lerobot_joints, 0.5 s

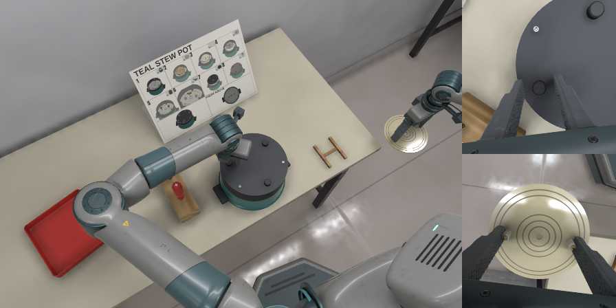R joints 75 78 -88 115 -98 80 -152, 472 -476 111, 0 0 -100, -16 99 0, 101. L joints 92 39 -99 116 -99 75 -139, 571 140 167, 14 -10 -98, -60 -80 0, 44. Torso joints 748. Base. Camera 121 308 1227, 40 -15 -91, -36 -93 0
{"right_j1.pos": 75.3, "right_j2.pos": 78.2, "right_j3.pos": -87.9, "right_j4.pos": 115.2, "right_j5.pos": -98.1, "right_j6.pos": 80.1, "right_j7.pos": -151.6, "right_grip.pos": 79, "left_j1.pos": 92.1, "left_j2.pos": 39.2, "left_j3.pos": -99.2, "left_j4.pos": 116.0, "left_j5.pos": -99.0, "left_j6.pos": 74.6, "left_j7.pos": -138.5, "left_grip.pos": 34, "t1.pos": 747.7, "forward.pos": 0.0, "left.pos": 0.0, "turn_left.pos": 0.0}

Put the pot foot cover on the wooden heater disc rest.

{"right_j1.pos": 75.3, "right_j2.pos": 78.2, "right_j3.pos": -87.9, "right_j4.pos": 115.2, "right_j5.pos": -98.1, "right_j6.pos": 80.1, "right_j7.pos": -151.7, "right_grip.pos": 71, "left_j1.pos": 90.4, "left_j2.pos": 39.4, "left_j3.pos": -99.6, "left_j4.pos": 115.3, "left_j5.pos": -100.1, "left_j6.pos": 73.2, "left_j7.pos": -139.7, "left_grip.pos": 34, "t1.pos": 747.7, "forward.pos": 0.0, "left.pos": 0.0, "turn_left.pos": 0.0}
